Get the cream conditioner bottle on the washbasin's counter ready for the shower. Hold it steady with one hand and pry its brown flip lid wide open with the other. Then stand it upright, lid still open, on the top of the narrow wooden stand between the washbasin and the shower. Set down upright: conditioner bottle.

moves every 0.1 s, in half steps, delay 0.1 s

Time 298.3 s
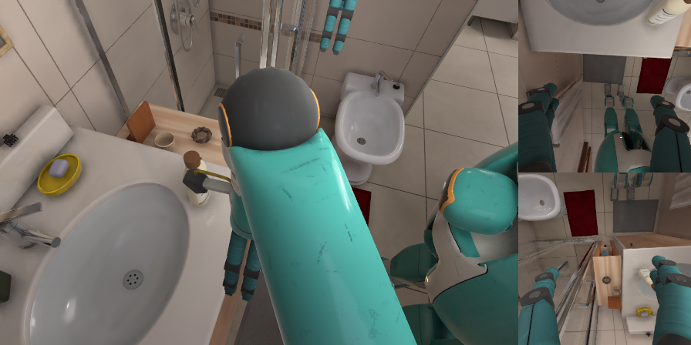C557 R544581380501600500473500404126t500425646i512574647m488574647e614532404 L508604284500600500528500596126t500575645i512426647m488426647e537563217

hold
R497510499499500498500e493512507 L498510501499500498500e494512502
R494528502498500497500e479538523 L497530502500500496500e479536501
R490548504500500496500e467566537 L494550502e466562498
R493556504501500497500e468582544 L496556500499500498500e461574494
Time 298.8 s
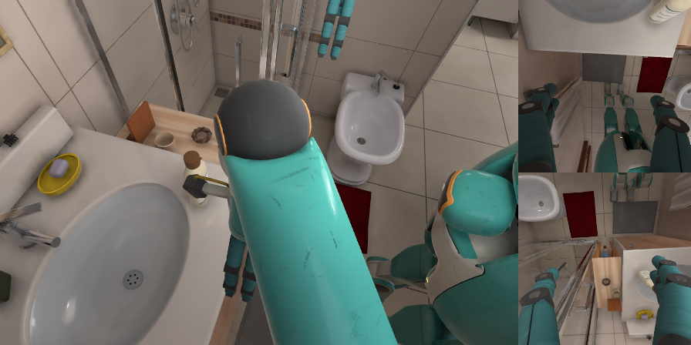C557 R543587380503600499473500404126t500425646i512574647m488574647e610539408 L508610284503600499528500596126t500575645i512426647m488426647e533570217

R498554501e475586542 L500554500e464576495
R504546500e479582534 L504546500500500500500e469570496
R506538498e480578529 L503538501e474564500
R503532498e482568521 L502532499e478558502
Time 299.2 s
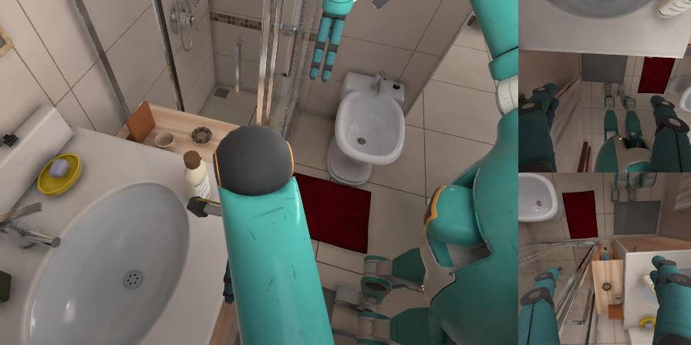C557 R543598380503600499473500404126t500425646i512574647m488574647e605557416 L508621284503600499528500596126t500575645i512426647m488426647e526586216

R502532499e484564515 L500530500e482554502
R502534499e484568515 L502534499501500502500e482556502
R504536500501500502500e481572515 L503534501e483560503
R504534500e481572515 L502532499499500503500e484560505
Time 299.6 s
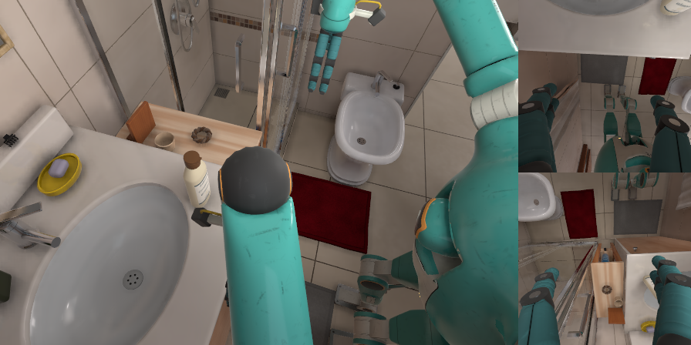C557 R543606380502600500473500404126t500425646i512574647m488574647e601572420 L508629284502600500528500596126t500575645i512426647m488426647e522598216

R503528501501500502500e480566510 L502526499e486552509
R502518499e478560507 L502518499e488542507
R503506498e483540503 L502506499500500500500
R502498499500500500500e491516501 L501498502501500502500
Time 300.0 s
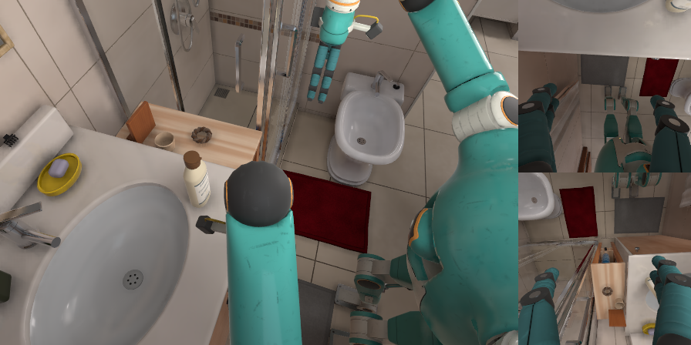C557 R544610380501600500473500404126t500425646i512574647m488574647e598582421 L508633284501600500528500596126t500575645i512426647m488426647e520606218

hold
R500504500500500500500
hold
hold
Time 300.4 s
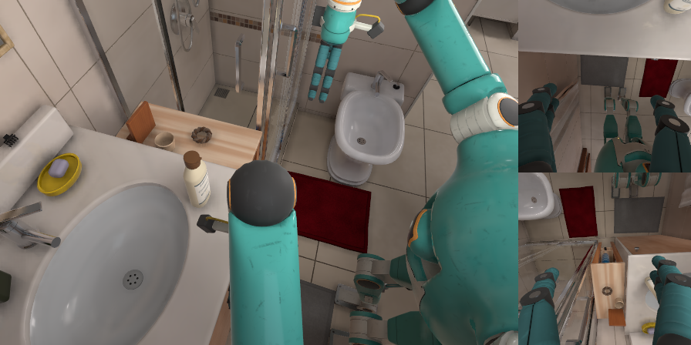C557 R544609380501600500473500404126t500425646i512574647m488574647e597584421 L508632284500600500528500596126t500575645i512426647m488426647e520607218

hold
hold
hold
R492500495502496503500 L493502504501496497500t500497500i500503500m500503500
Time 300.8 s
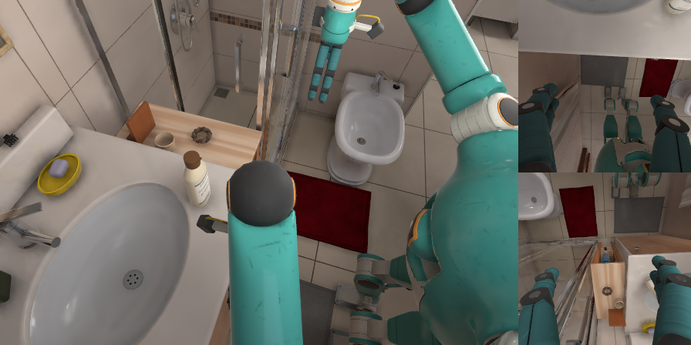C557 R544609380501600500473500404126t500425646i512574647m488574647e597584421 L508632284500600500528500596126t500575645i512426647m488426647e520607218

R485500488504490507500e496490493 L486504509503490493500t500489500i500511500m500511500e501492502
R477502482507482512500e495482489 L479506511505484490500t500488500i500512500m500512500e503484501
R471502476511478514500e494480487 L472506515508478486500t500489500i500511500m500511500e502482503
R466502472513474518500e489482486 L465508520508474483500t500492500i500511500m500511500e500486507
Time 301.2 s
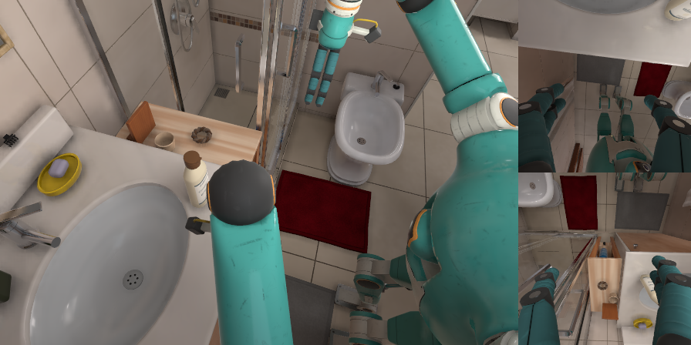C557 R540609377494600504482503402126t500425646i512574647m488574647e596582420 L505633286506600503519496598110t500564646i512437647m488437647e520605218

R463502471513472518500e487486487 L464508522510474482500t500494500i500511500m500511500e499488510
R463502471512472519500 L464510522510474482500t500495500i500504500m500504500e499490510
R465502470513472520500 L463510521510472482500t500494500i500504500m500504500
R465502470515472519500 L462508522510472482500t500499500i500501500m500501500
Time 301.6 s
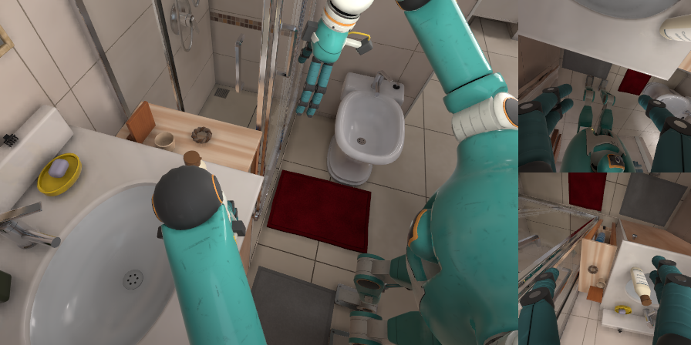C557 R532610371479597511501511401126t500425646i512574647m488574647e593579417 L498635291518598512499488599093t500557646i512447647m488447647e520602221

R463502471515472519500 L463510524510472482500t500498501i500507500m500507500
R461502472513470520500 L463510524510472482500t500500499i500502500m500502500
R463502471512472519500 L464510522510472482500t500498500
R463502471513472518500 L464510522510472482500t500487500i500508500m500508500
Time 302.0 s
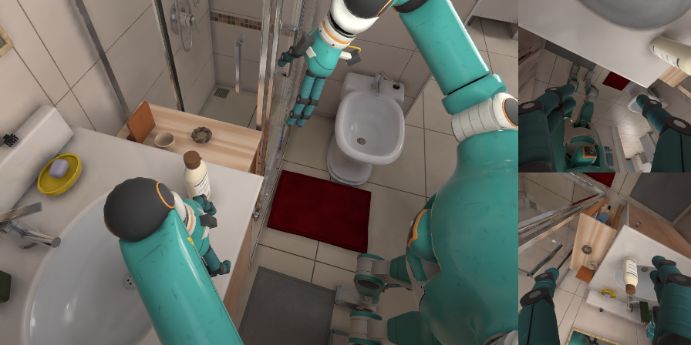C557 R524610365463592514520523405126t500425646i512574647m488574647e589579414 L490636296528593524476483596087t500554646i512451647m488451647e518605226

R463502471515472519500 L463510521510472482500t500497500i500499500m500499500
R463502471513470520500 L463510521510472482500t500494500i500504500m500504500
R463504471513470520500 L464510522510472482500t500504499i500496499m500496499
R464504473515472519500 L466510521508472483500
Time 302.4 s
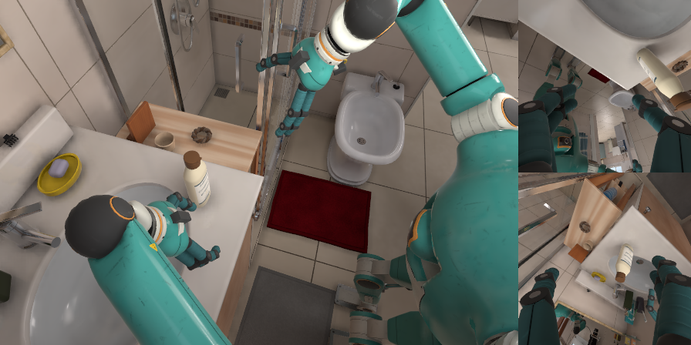C557 R515610358446583513537537415126t500425646i512574647m488574647e585581412 L481638302535585538452482586078t500548646i512453647m488453647e516608233

R462502474515472519500 L466510521510472482500i500497500m500497500
R462502474513472518500 L468508520510472482500i500498500m500498500
R464504473512472519500 L470510519510472482500
R463504471513470520500 L474510519510472482500
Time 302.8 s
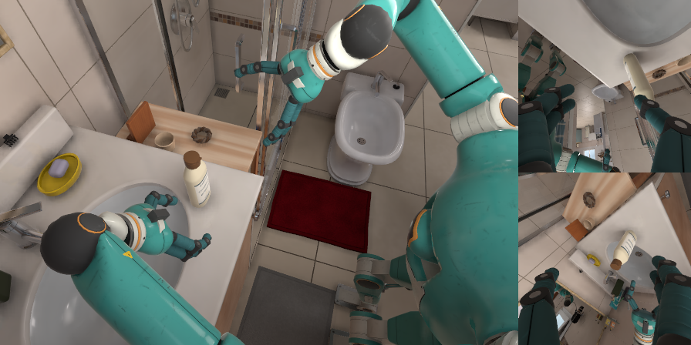C557 R507611353434575509547550427126t500425646i512574647m488574647e583582411 L475640306537578550435484574084t500551645i512450647m488450647e516610238

R462502474515470519500 L476510515510472482500
R461502472515472519500 L481508515510472482500
R461502472513472520500 L482510513510472482500
R462504474513470520500 L480514517508472483500
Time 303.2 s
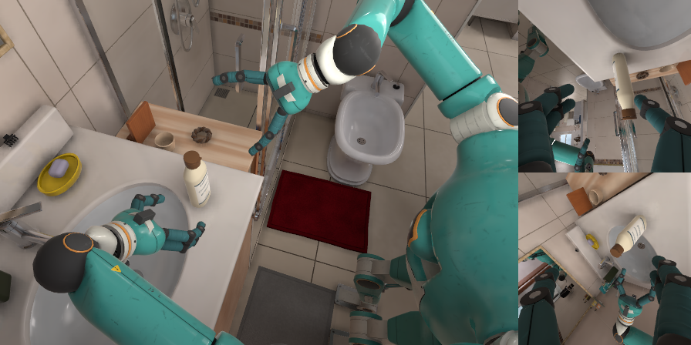C557 R499611346423564501552563443126t500425646i512574647m488574647e580586411 L471642310536569563419489558084t500551645i512450646m488450646e516613240

R463504476515470519500 L476520525508474483500
R466504476513474518500 L476532537508476483500
R467502478510478515500 L481542541508478486500
R475502483507482512500 L490538532505484490500
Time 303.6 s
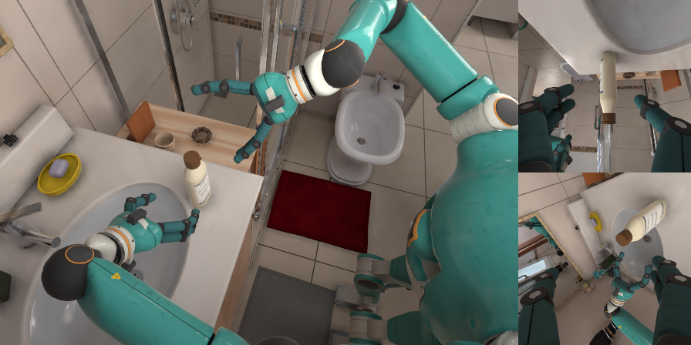C557 R490611340416553489553576462126t500425646i512574647m488574647e577590411 L465648317531560574408498540084t500551645i512450646m488450646e516620244

R484502489505486508500 L498528520505488492500
R492500495 L502512511
R497500499501498502500
hold
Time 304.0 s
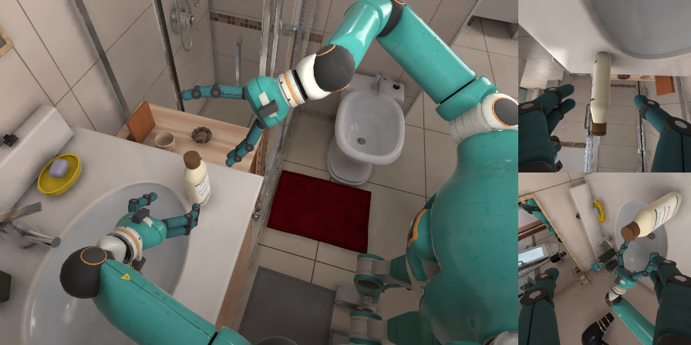C557 R488611338415550484552579467126t500425646i512574647m488574647e577592411 L465652320529557577406501535084t500551645i512450646m488450646e516623243

hold
R496506498502496503500 L506504510t500495500i500505500m500505500
R492512495504490507500 L514508522t500488500i500512500m500512500
R488520496506484510500 L521514537t500492500i500505500m500505500
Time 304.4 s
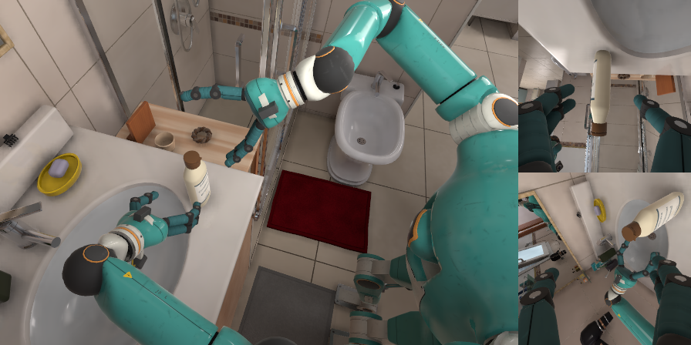C557 R487613338414548482551581471126t500425646i512574647m488574647e577593412 L467652322529557577406500535076t500547645i512454646m488454646e516624243

R484524494510480515500 L523516544t500501500i500502500m500502500
R479530492512474516500 L525516548t500497500i500504500m500504500
R479532492513472518500e505524511 L524514549t500496500i500509500m500509500
R480530494513474518500 L521514548t500498500i500503500m500503500
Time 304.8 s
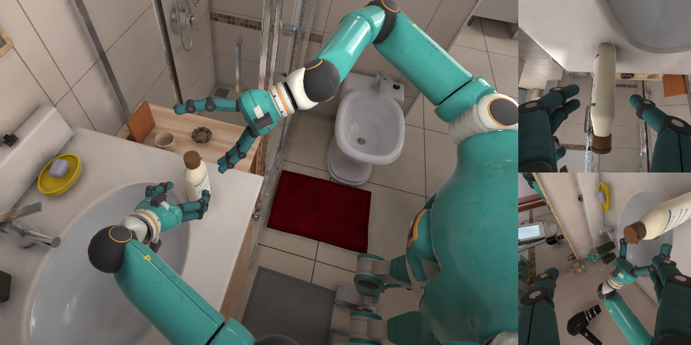C557 R483619336413540471545588486126t500425646i512574647m488574647e578599414 L472656332529557577406500535065t500542645i512460647m488460647e516626245

R484528494511478517500 L520512547t500494500i500505500m500505500
R487524494507482512500 L516512540t500499500i500499500m500499500
R491514496504488507500 L509506530
R494506499502494503500 L505502516
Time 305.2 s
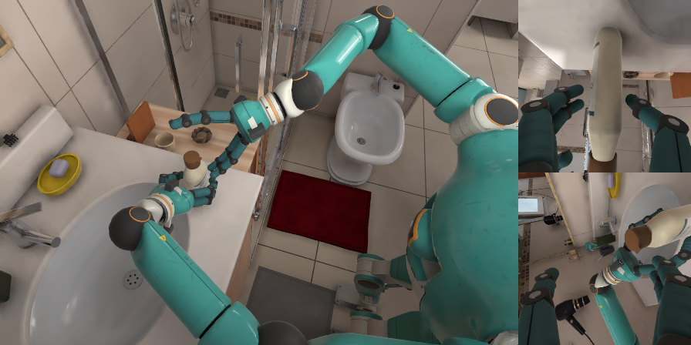C557 R480623334414534461538592498126t500425646i512574647m488574647e578603415 L475658341529558577406500535059t500539645i512462647m488462647e517627250

hold
R500500500
hold
Lt500496500i500504500m500504500
Lt500495500i500505500m500505500
Lt500495500
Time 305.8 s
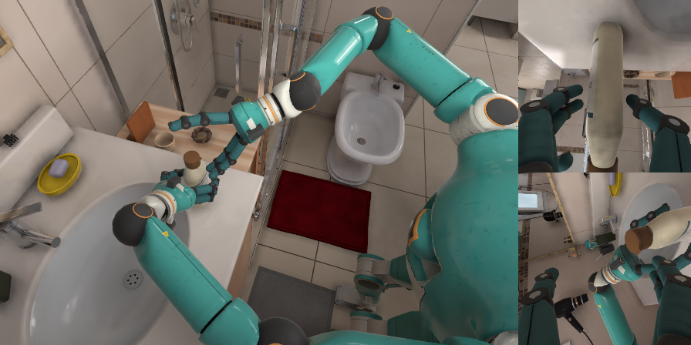C557 R480623334415534461538593498126t500425646i512574647m488574647e578603415 L475658341529557577406500535058t500538645i512463647m488463647e517628250

Lt500495500i500505500m500505500
Lt500495500i500505500m500505500
Lt500495500i500505500m500505500
Lt500495500i500505500m500505500
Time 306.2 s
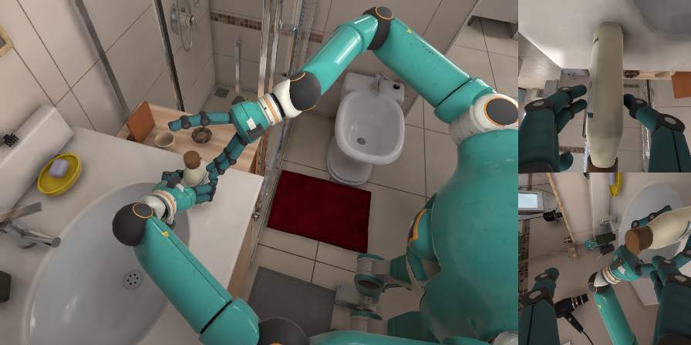C557 R480623334415534461538593498126t500425646i512574647m488574647e578603415 L475658341529557577406500535046t500532646i512469647m488469647e517628250

Lt500495500i500505500m500505500
Lt500499500i500505500m500505500
Lt500501500i500501500m500505500
Lt500494498i500504499m500503499
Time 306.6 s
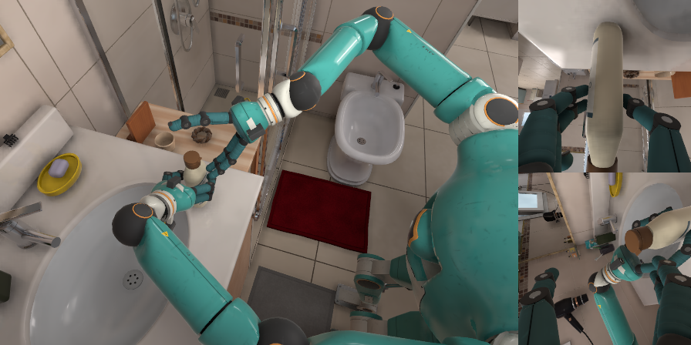C557 R480623334415534461538593498126t500425646i512574647m488574647e578603415 L475658341529557577406500535040t500530646i512472647m488473647e517628250

Lt500483495i500511497m500510497
Lt500473491i500518495m500516495
Lt500473490i500520494m500519494
Li500521493m500520493
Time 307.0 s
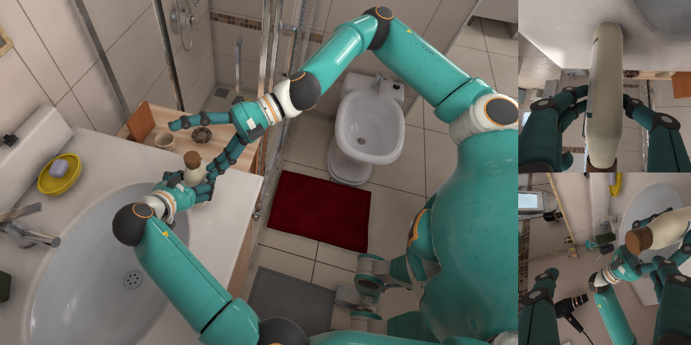C557 R480623334415534461538593498126t500425646i512574647m488574647e578603415 L475658341529557577406500535036t500527645i512473647m488474646e517628250

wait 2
R495496503
R489494505
R483496506
R483498506
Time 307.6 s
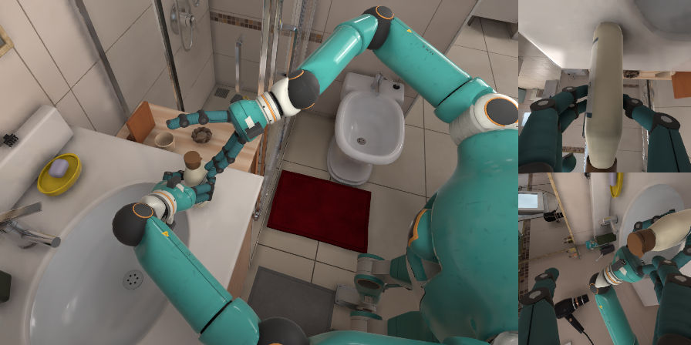C557 R478623335415534461538593498126t500425646i512574647m488574647e577603415 L475658341529558577406500535036t500527645i512473646m488474646e517628250

R487498506
R492496503
R496490500
R500484500
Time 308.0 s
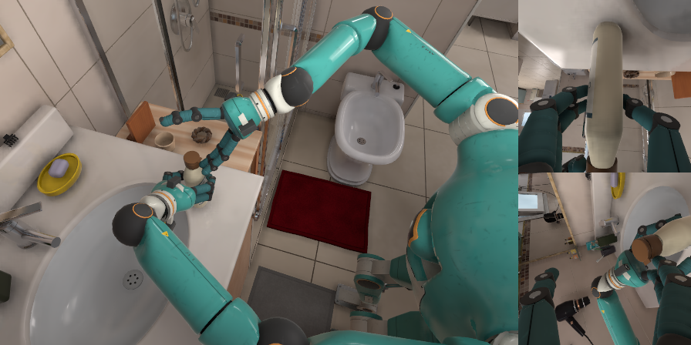C557 R476622336415534461538593498126t500425646i512575646m488574647e577602414 L475658341529558577406500535036t500527645i512473646m488475646e517628250

R500480500e503480498 Le499500498
R498476501i500498501
R492474503
R484478505i500497501
